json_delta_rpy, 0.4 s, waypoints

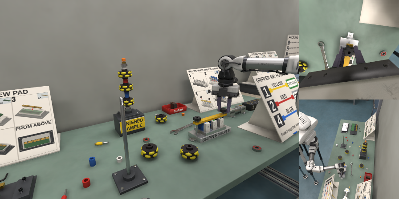R 716 -164 956, 1 -1 -100, -79 -61 0, 30. Base. Camera 82 355 1238, 93 -22 -28, -25 -97 -5

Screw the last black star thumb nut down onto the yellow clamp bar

{"arm": {"position": {"x": -1.8, "y": 1.3, "z": 0.0}, "rotation": {"roll": 0.4, "pitch": -0.2, "yaw": -7.3}, "grip": 0.37}, "base": {"forward": -0.2, "left": -0.4, "turn_left": 0.0}}
